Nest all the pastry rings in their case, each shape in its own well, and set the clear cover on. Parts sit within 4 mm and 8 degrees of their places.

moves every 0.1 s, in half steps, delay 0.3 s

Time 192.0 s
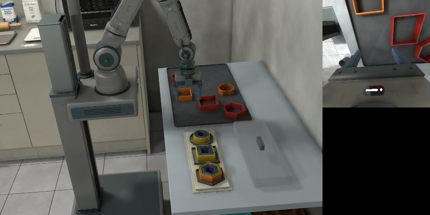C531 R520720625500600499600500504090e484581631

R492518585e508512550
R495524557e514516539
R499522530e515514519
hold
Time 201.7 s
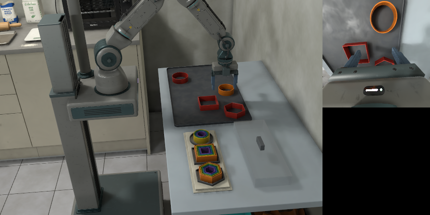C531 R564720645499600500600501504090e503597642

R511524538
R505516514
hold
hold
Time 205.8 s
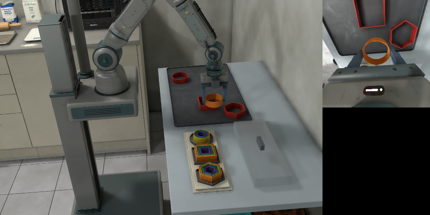C531 R546715605500600500600500504077e494588623

R453502392
R457510397
R461518406
R472526434
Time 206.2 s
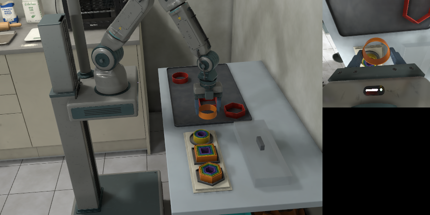C531 R537715583500600500600500505077e490587611

R483528461
R494518485
hold
hold
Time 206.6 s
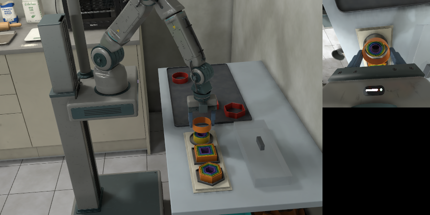C531 R530719566500600500600500505077e489590600

hold
hold
R500512500
R500522500
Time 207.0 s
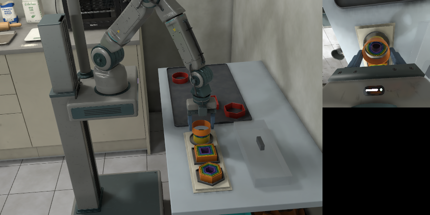C531 R529721565500600500600500505077e490591598

R500530500
R500530500
R500530500
R500530500
R500524500
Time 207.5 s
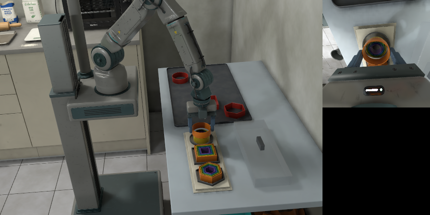C531 R530725565500600500600500505077e492593596

R500518500
R500510500
hold
hold
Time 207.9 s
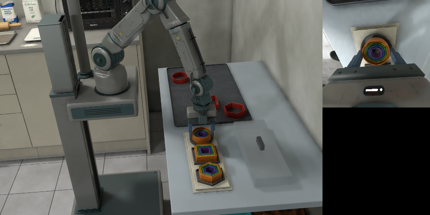C531 R529731565500600500600500505077e495597594

R498500501500500500510
R500500500500500500507
hold
hold
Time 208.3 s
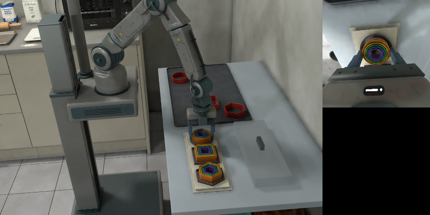C531 R530732565500600500600500505077e495598594

R500496500
R500480500
R502464503
R514454517
R528458534500500500516
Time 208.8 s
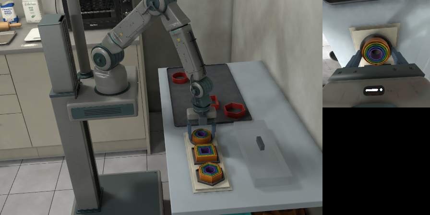C531 R530732565500600500600500505084e495598594

R550466556
R563478571e517494546
R572488582e525504548
R574496585
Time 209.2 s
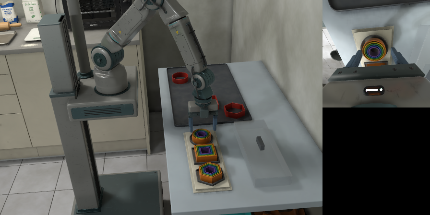C531 R532724568500600500600500505092e493593599

R575500587
R577500588
R575502587500502500500
R575502587
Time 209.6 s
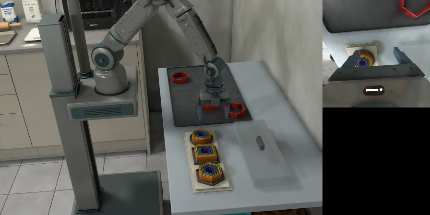C531 R546721584500600500600500505100e497593609

R572506582
R566510573
R549518554
R528520534
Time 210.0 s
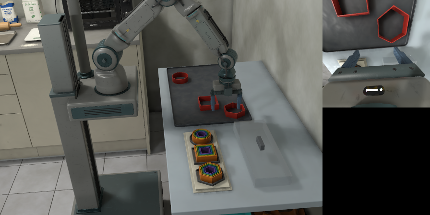C531 R561721602499600500600501504100e504598620

R512514514
R505504504
hold
hold
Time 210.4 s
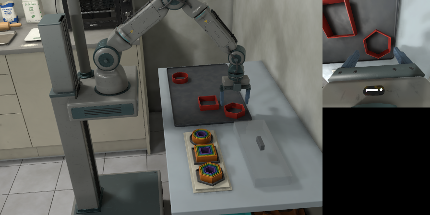C531 R571724614499600500600501504100e510604627

hold
R500522500
R498542501500498500500
R498550501
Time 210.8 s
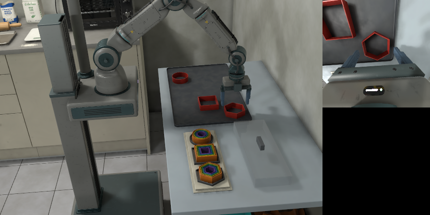C531 R571724614500600500600500504100e510604627

R500538500
R500522500
R500508500
hold
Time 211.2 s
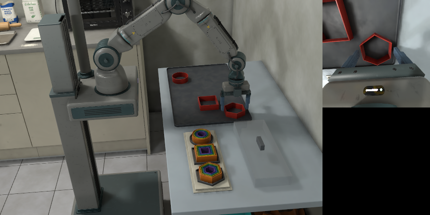C531 R571732614500600500600500505100e513608627

R498500501500500500484
R500500500
hold
R500500500500500500497
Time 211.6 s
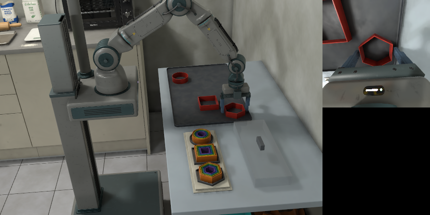C531 R571734614500600500600500505097e514610627

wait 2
R500480500
R499460498
R497440492
R493436486
R488440467
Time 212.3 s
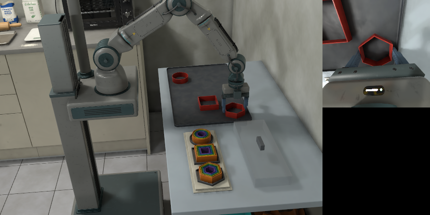C531 R571733614499600500600501505085e514609627

R481452450
R473466429
R466476414
R462486400
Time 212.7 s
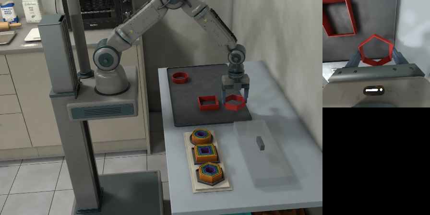C531 R570721611500600500600500505085e508602626

R458496395e480490439
R459500393e481496436
R457500394
R457500394
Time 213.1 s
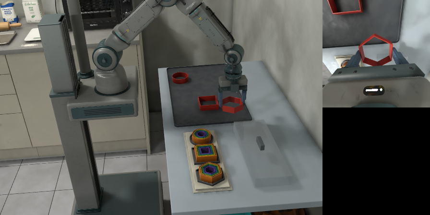C531 R564715595500600500600500505085e503597618

R458498395
R459500393
R457500394
R457500394500502500500
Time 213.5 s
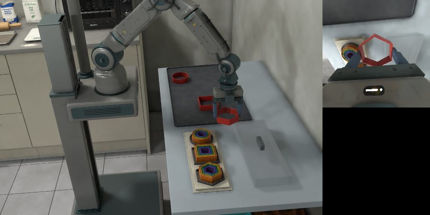C531 R556715573500600500600500505085e500597605

R458500395
R458500395
R459500393
R459502393
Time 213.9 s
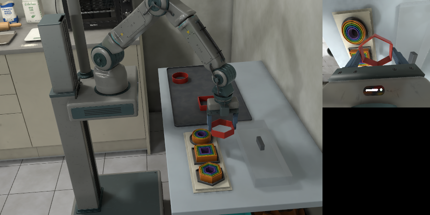C531 R547715551500600500600500505085e496599593

R458504395
R460512402
R464518411
R476526436
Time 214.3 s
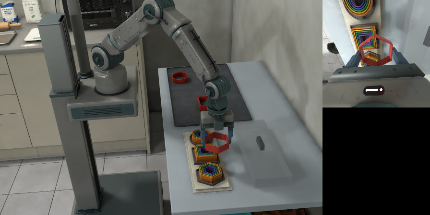C531 R539715529500600500600500504085e493604582

R486526466
R495518489
hold
hold
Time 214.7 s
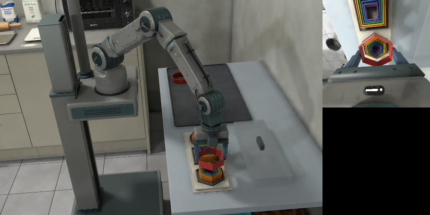C531 R532719511500600500600500504085e490611571

hold
hold
R502510499
R501522497500498500500
R499530498
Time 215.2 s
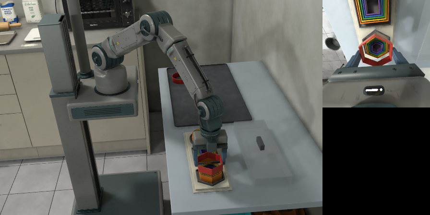C531 R532721510500600500600500504085e490613570

R500530500
R501530502
R501530502
R500524500
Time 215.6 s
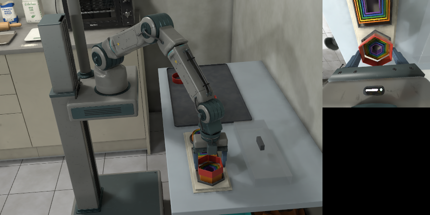C531 R532725509500600500600500505085e491615568

R500518500
R500510500
hold
hold
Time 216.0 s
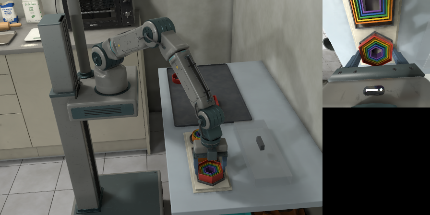C531 R532730510500600500600500505085e492618567

R500500500500500500509
hold
hold
hold
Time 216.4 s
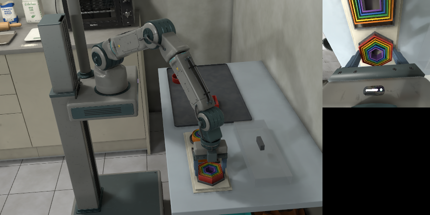C531 R532732510500600500600500505085e493619567

R500488500
R500470500
R501456512
R503452529
R505456554500500500506
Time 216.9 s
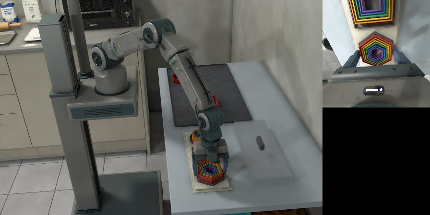C531 R532730509500600500600500505094e492619567

R509466581e494442548
R512480603
R513490612
R512496615
